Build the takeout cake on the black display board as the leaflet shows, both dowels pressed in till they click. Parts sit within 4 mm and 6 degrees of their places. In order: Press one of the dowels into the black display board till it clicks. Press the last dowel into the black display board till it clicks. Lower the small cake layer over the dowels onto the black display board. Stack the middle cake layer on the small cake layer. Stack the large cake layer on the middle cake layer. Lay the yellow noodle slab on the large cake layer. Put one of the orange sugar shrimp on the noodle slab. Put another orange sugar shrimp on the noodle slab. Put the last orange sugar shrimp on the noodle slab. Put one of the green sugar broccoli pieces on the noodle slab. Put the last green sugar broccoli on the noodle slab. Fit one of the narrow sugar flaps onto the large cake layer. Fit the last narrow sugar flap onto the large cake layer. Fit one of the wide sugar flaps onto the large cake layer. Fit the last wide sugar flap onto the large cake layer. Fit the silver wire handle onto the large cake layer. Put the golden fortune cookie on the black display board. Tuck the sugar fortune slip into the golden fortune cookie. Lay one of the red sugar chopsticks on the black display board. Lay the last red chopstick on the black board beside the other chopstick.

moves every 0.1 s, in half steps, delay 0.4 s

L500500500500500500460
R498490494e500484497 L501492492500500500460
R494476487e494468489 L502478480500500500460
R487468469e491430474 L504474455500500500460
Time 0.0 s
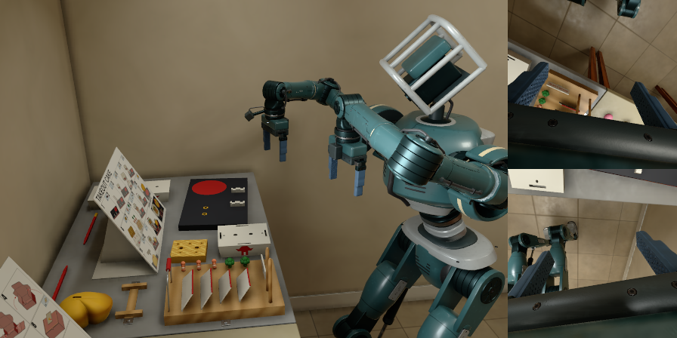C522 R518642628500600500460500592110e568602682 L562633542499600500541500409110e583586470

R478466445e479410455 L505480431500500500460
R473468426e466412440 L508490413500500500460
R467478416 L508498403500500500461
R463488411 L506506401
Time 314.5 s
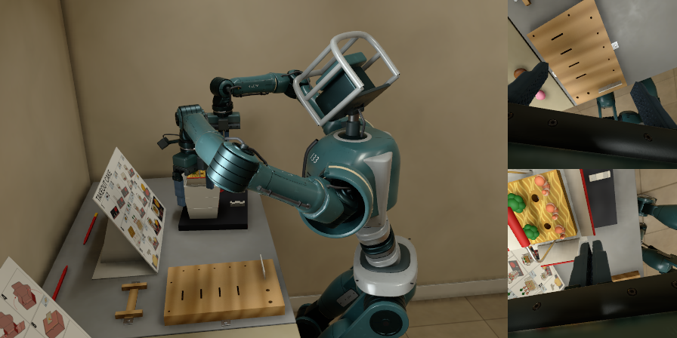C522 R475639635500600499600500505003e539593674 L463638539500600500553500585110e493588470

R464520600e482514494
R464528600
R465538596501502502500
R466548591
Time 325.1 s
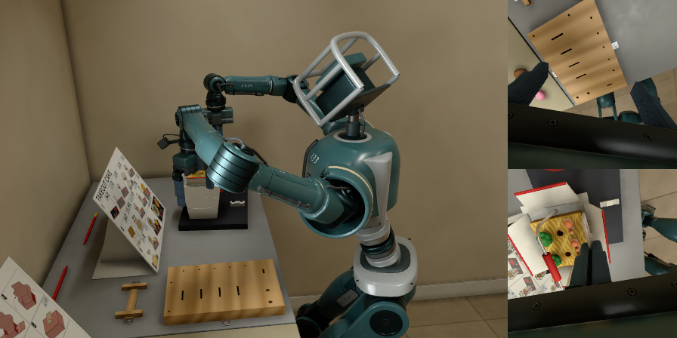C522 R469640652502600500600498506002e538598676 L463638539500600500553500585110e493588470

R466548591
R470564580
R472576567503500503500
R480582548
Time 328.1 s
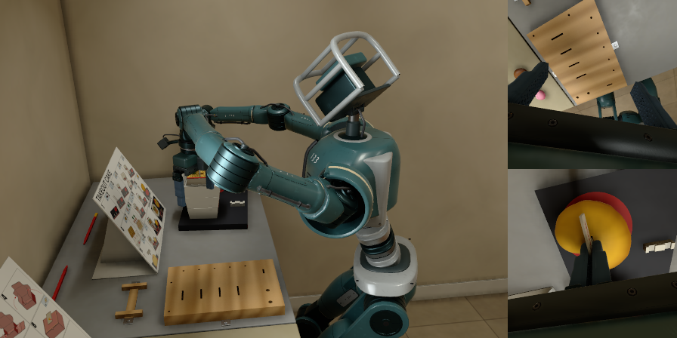C522 R453680697499600499600501505003e524622672 L463638539500600500553500585110e493588470

hold
R500500500500500500491
hold
hold
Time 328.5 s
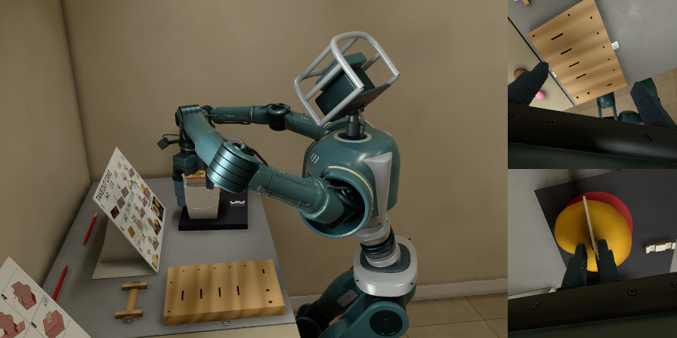C522 R453680697499600499600501505016e524622672 L463638539500600500553500585110e493588470

hold
R500500500500500500497
hold
R500500500500500500504
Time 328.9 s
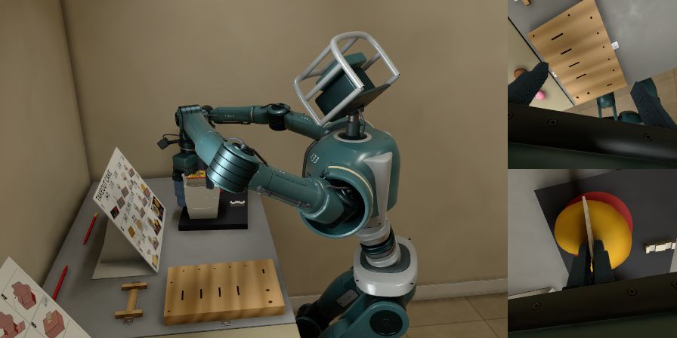C522 R453680697499600499600501505004e524622672 L463638539500600500553500585110e493588470

hold
hold
hold
hold
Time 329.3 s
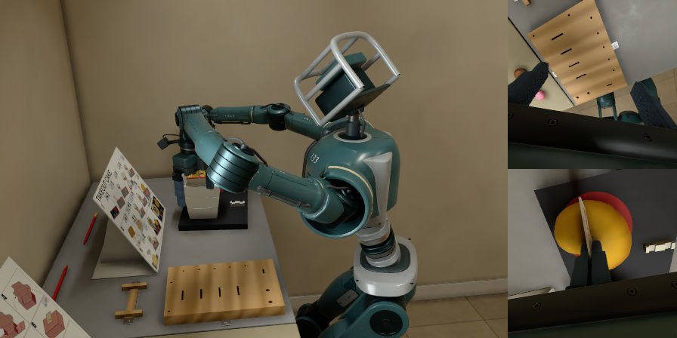C522 R453680697499600499600501504002e524622672 L463638539500600500553500585110e493588470

R500494500
R500486500
R498482501
R497482500
R499484498
R500486500
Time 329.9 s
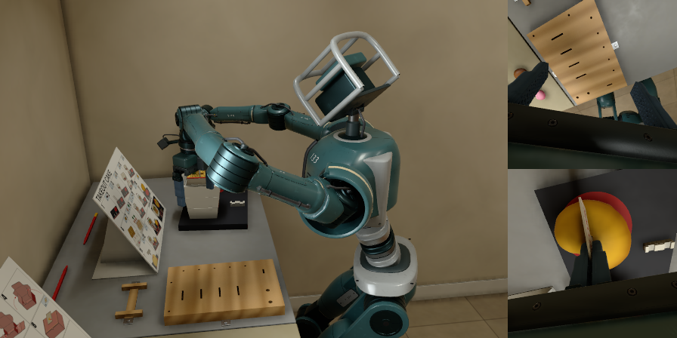C522 R453679697499600499600501504002e524622672 L463638539500600500553500585110e493588470

R501492502
hold
hold
R507490502507496502500
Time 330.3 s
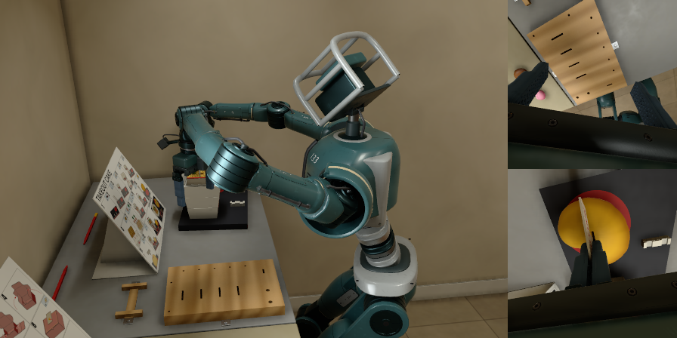C522 R453676697499600499600501505002e524620671 L463638539500600500553500585110e493588470

R515482503512490505500
R526488507519484507500
R535502510528478508500
R537508511529476510500e574478542
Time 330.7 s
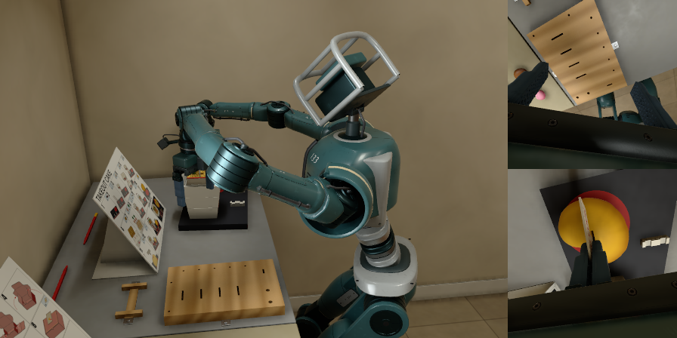C522 R453675697499600499600501505002e524620671 L463638539500600500553500585110e493588470

R539508509530474511500
R538506508530474511500
R538506508530476509500
R536506509530476509500
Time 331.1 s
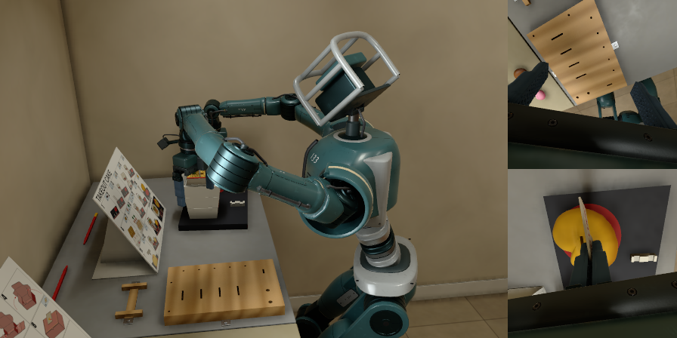C522 R459673699492598516598505519002e536615681 L463638539500600500553500585110e493588470

R535508508529474510500
R536512506529474510500
R534518506529478510500
R527534504523482509500
